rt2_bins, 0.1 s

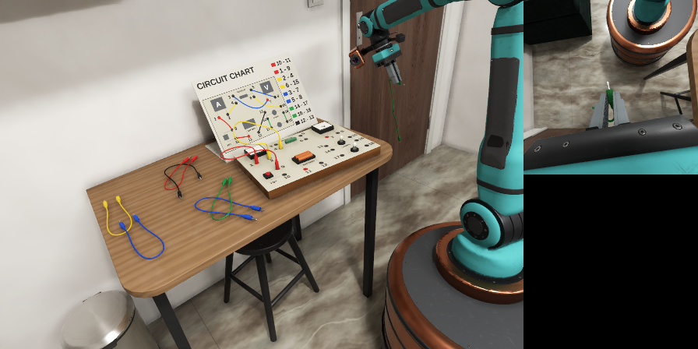R 602 7 889, -35 -26 -90, -53 85 -4, 10. Base. Camera -513 671 1298, 85 -8 -52, -18 -97 -15

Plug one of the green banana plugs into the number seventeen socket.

0 116 138 144 130 128 118 255 128 128 128
